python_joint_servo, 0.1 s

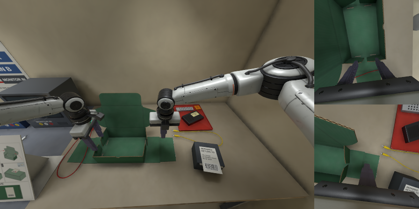R joints 101 25 -116 99 91 -67 81, 476 -109 99, 11 -2 -99, -15 -99 0, 0. L joints 97 40 -114 90 95 -71 -51, 508 229 90, 2 0 -100, -99 15 -2, 67. Torso joints 394. Base. Camera 152 -16 576, 77 -14 -62, -18 -98 0
right.servo_j([1.766, 0.444, -2.023, 1.721, 1.587, -1.166, 1.409])
right.gripper.move(0.000)
left.servo_j([1.696, 0.699, -1.981, 1.563, 1.665, -1.233, -0.890])
left.gripper.move(0.067)
torso.move(0.394)
base.move(0.000, 0.000, 0.000)

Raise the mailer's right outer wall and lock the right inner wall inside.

right.servo_j([1.730, 0.546, -2.054, 1.741, 1.598, -1.143, 1.320])
left.servo_j([1.673, 0.687, -1.989, 1.540, 1.667, -1.223, -0.902])
left.gripper.move(0.068)
